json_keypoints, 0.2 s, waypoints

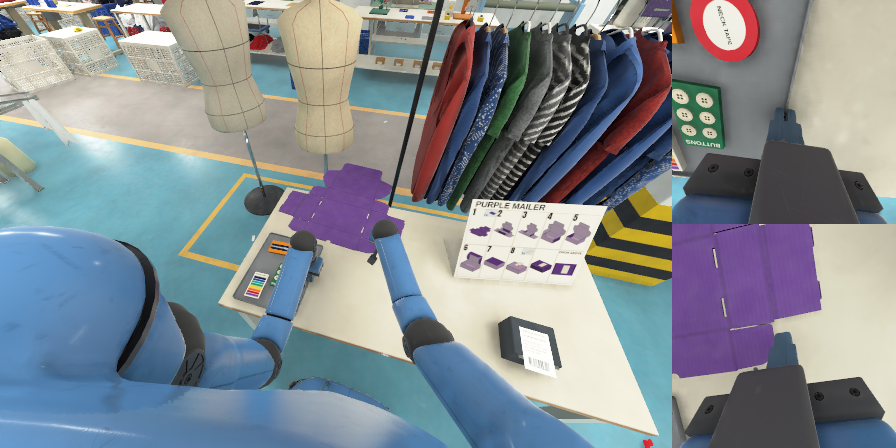R 669 35 58, 47 0 -88, -1 -100 0, 0. L 459 252 17, 1 0 -100, 5 -100 0, 3. Camera 102 26 833, 59 21 -78, 33 -94 0
{"right": {"points": [613.0, 34.6, 164.1, 669.3, 44.5, 58.2, 669.1, 24.5, 58.1]}, "left": {"points": [457.8, 252.0, 137.2, 459.2, 240.4, 17.2, 458.1, 263.0, 17.1]}}

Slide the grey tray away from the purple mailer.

{"right": {"points": [613.0, 34.6, 164.1, 669.3, 44.7, 58.1, 669.2, 24.3, 58.0]}, "left": {"points": [460.1, 268.6, 137.8, 461.7, 258.3, 17.9, 460.2, 278.3, 17.8]}}
